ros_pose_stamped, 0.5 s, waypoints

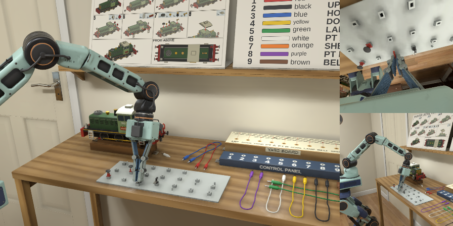R 352 -413 838, -36 0 -93, 1 -100 0, 3. Base. Camera -535 -928 1376, 87 38 -31, 39 -92 -5
pose: {position: {x: 0.3517, y: -0.4126, z: 0.8379}, orientation: {x: -0.983, y: -0.004, z: 0.184, w: 0.001}}
gripper: {position: 0.0033}
base: {forward: 0.0000, left: 0.0000, turn_left: 0.000}

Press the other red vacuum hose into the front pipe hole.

pose: {position: {x: 0.3517, y: -0.4125, z: 0.8547}, orientation: {x: -0.983, y: -0.004, z: 0.183, w: 0.001}}
gripper: {position: 0.0000}
base: {forward: -0.0001, left: -0.0001, turn_left: 0.000}
